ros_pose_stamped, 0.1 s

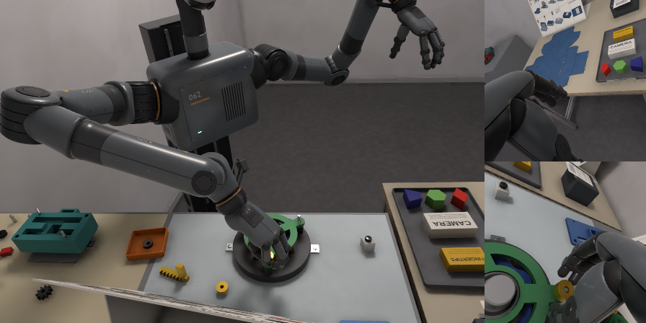R 533 -136 77, 1 -1 -100, 94 33 1, 36, tips 17 21 123, 26 73 124, 6 73 125, -13 40 67. L 370 504 281, 0 0 -100, -100 0 0, 96, tips 17 13 122, 29 -106 123, 6 -107 125, -18 -107 121. Base. Camera 935 -371 663, -72 37 -58, 53 84 -12
right_pose: {position: {x: 0.5326, y: -0.1360, z: 0.0767}, orientation: {x: 0.579, y: 0.815, z: 0.000, w: 0.006}}
right_gripper: {position: 0.0362}
right_thumb: {thumb_x: 0.0170, thumb_y: 0.0205, thumb_z: 0.1230}
right_index: {index_x: 0.0260, index_y: 0.0734, index_z: 0.1243}
right_middle: {middle_x: 0.0056, middle_y: 0.0731, middle_z: 0.1248}
right_ring: {ring_x: -0.0131, ring_y: 0.0401, ring_z: 0.0665}
left_pose: {position: {x: 0.3704, y: 0.5036, z: 0.2809}, orientation: {x: 0.707, y: -0.707, z: 0.000, w: 0.000}}
left_gripper: {position: 0.0960}
left_thumb: {thumb_x: 0.0169, thumb_y: 0.0126, thumb_z: 0.1220}
left_index: {index_x: 0.0291, index_y: -0.1060, index_z: 0.1235}
left_middle: {middle_x: 0.0056, middle_y: -0.1069, middle_z: 0.1246}
left_ring: {ring_x: -0.0180, ring_y: -0.1070, ring_z: 0.1210}
base: {forward: 0.0000, left: 0.0000, turn_left: 0.000}

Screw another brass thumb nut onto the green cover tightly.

right_pose: {position: {x: 0.5346, y: -0.1372, z: 0.0771}, orientation: {x: 0.536, y: 0.844, z: 0.007, w: 0.004}}
right_thumb: {thumb_x: 0.0174, thumb_y: 0.0212, thumb_z: 0.1230}
right_index: {index_x: 0.0264, index_y: 0.0738, index_z: 0.1243}
right_middle: {middle_x: 0.0056, middle_y: 0.0733, middle_z: 0.1248}
right_ring: {ring_x: -0.0133, ring_y: 0.0402, ring_z: 0.0660}
left_pose: {position: {x: 0.3708, y: 0.5038, z: 0.2806}, orientation: {x: 0.707, y: -0.707, z: 0.000, w: 0.000}}
base: {forward: -0.0001, left: 0.0000, turn_left: 0.000}
